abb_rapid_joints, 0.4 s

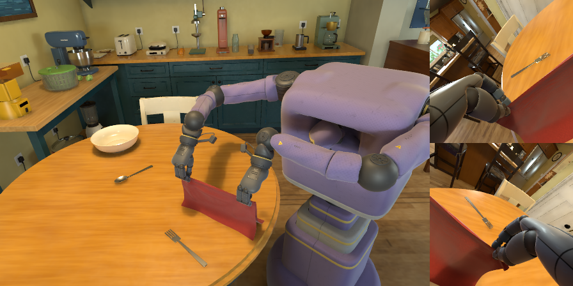R joints 77 62 -69 102 64 -61 29, 582 -327 129, -2 0 -100, 97 22 -2, 0, tips 16 32 106, 26 42 107, 7 42 107. L joints 90 -7 -88 81 44 -98 98, 529 -95 129, 0 -1 -100, -97 -23 0, 0, tips 17 -32 106, 26 -42 107, 7 -42 107. Torso joints 270. Camera 1027 314 699, -59 -64 -49, -72 69 -4
T_ROB_R: MoveAbsJ [77.2,61.7,-68.7,101.6,64.1,-61.0,28.5], vmax, fine, tool0;
T_ROB_R: g_MoveTo 0.0;
T_ROB_R: Set_thumb [16.5,31.9,106.4];
T_ROB_R: Set_index [26.3,41.8,106.6];
T_ROB_R: Set_middle [7.2,41.9,106.7];
T_ROB_L: MoveAbsJ [89.8,-6.9,-87.5,80.7,43.5,-97.5,97.7], vmax, fine, tool0;
T_ROB_L: g_MoveTo 0.0;
T_ROB_L: Set_thumb [17.0,-32.2,106.3];
T_ROB_L: Set_index [26.3,-41.6,106.5];
T_ROB_L: Set_middle [7.2,-41.6,106.5];
Set_torso [269.8];

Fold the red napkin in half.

T_ROB_R: MoveAbsJ [83.0,50.7,-68.0,88.5,65.4,-65.3,24.2], vmax, fine, tool0;
T_ROB_R: Set_thumb [22.3,70.2,84.2];
T_ROB_R: Set_index [26.3,18.1,89.3];
T_ROB_R: Set_middle [7.2,28.1,98.3];
T_ROB_L: MoveAbsJ [95.9,-4.9,-87.9,72.4,49.1,-91.3,89.7], vmax, fine, tool0;
T_ROB_L: g_MoveTo 0.6;
T_ROB_L: Set_thumb [21.7,-69.9,84.2];
T_ROB_L: Set_index [26.3,-18.2,89.7];
T_ROB_L: Set_middle [7.2,-27.8,98.4];
